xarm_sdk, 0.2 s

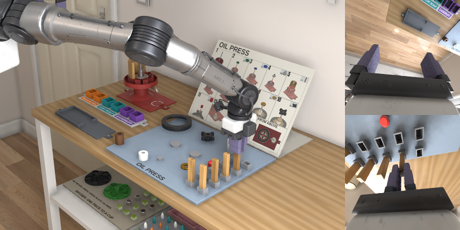R 261 -781 100, 0 0 -100, 94 -35 0, 11. L 378 -30 387, 0 0 -100, -12 -99 0, 94. Base. Camera -989 -1202 837, 80 41 -44, 46 -89 1
right.set_servo_cartesian([260.7, -781.0, 100.3, 179.7, -0.1, 69.3])
right.set_gripper_position(98)
left.set_servo_cartesian([378.3, -30.3, 387.3, -179.8, -0.1, -6.9])
left.set_gripper_position(850)
base.move(0.0, 0.0, 0.0)

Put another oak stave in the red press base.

right.set_servo_cartesian([260.9, -781.4, 104.3, 179.7, 0.0, 69.3])
right.set_gripper_position(0)
base.move(0.0, 0.2, 0.0)
